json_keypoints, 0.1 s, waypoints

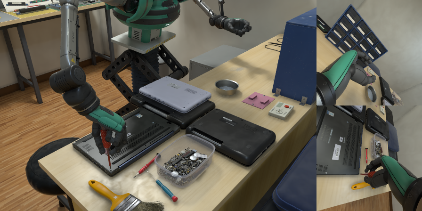R 324 -673 99, -2 -23 -97, 63 75 -19, 9, tips 16 33 124, 25 58 126, 6 57 125, -10 44 56, -22 42 51. L 363 211 207, 36 -93 -2, -93 -36 -3, 42, tips 15 -18 124, 23 -75 126, 6 -75 125, -10 -40 66, -21 -39 60. Base. Camera 765 -1092 584, -47 72 -51, 84 54 -2
{"right": {"points": [327.0, -645.3, 215.4, 315.1, -683.7, 101.4, 333.7, -661.5, 95.8], "thumb": [15.7, 33.0, 124.4], "index": [25.0, 58.4, 125.6], "middle": [5.7, 56.5, 125.2], "ring": [-9.9, 43.6, 55.9], "little": [-21.6, 42.3, 50.5]}, "left": {"points": [319.3, 322.6, 209.4, 334.3, 199.6, 205.8, 391.8, 222.1, 207.8], "thumb": [14.5, -18.1, 124.5], "index": [23.2, -74.8, 125.6], "middle": [5.9, -74.9, 125.4], "ring": [-10.2, -40.4, 66.1], "little": [-21.4, -38.8, 59.6]}, "base": [0.0, 0.0, 0.000]}

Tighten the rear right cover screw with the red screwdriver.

{"right": {"points": [327.9, -645.4, 215.9, 318.1, -681.0, 101.3, 331.4, -665.8, 97.2], "thumb": [16.7, 49.0, 119.3], "index": [22.0, 48.9, 122.1], "middle": [5.7, 52.1, 123.1], "ring": [-9.9, 43.6, 55.7], "little": [-21.2, 42.4, 50.5]}, "left": {"points": [319.2, 322.3, 208.9, 334.2, 199.3, 205.4, 391.9, 221.9, 207.4], "thumb": [14.6, -18.2, 124.5], "index": [23.2, -74.9, 125.5], "middle": [5.9, -75.0, 125.4], "ring": [-10.2, -40.5, 65.6], "little": [-21.1, -38.8, 59.6]}, "base": [0.0, 0.7, 0.000]}
